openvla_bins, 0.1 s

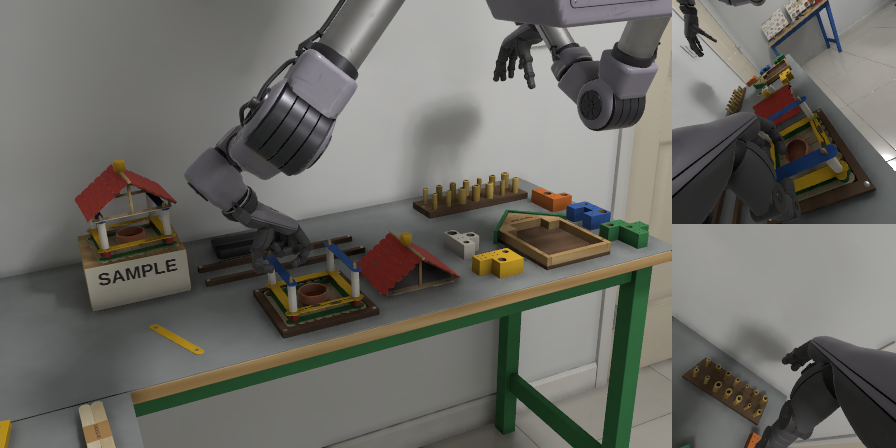R 408 -329 1606, 5 93 37, -39 -33 86, 96, tips 15 -12 123, 26 105 124, 5 106 125, -16 106 122, -40 102 103. L -97 82 1266, 5 93 38, -84 25 -49, 18, tips 16 -23 109, 23 -70 110, 5 -43 74, -11 -40 66, -27 -38 59. Base. Camera 628, -5 -93 -37

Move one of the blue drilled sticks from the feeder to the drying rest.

128 128 128 128 128 128 255 128 128 128 128 128 128 128 128 128 128 128 128 128 128 128 128 129 128 128 128 128 48 128 128 128 128 128 128 128 128 128 128 128 128 128 128 128 128 128 128
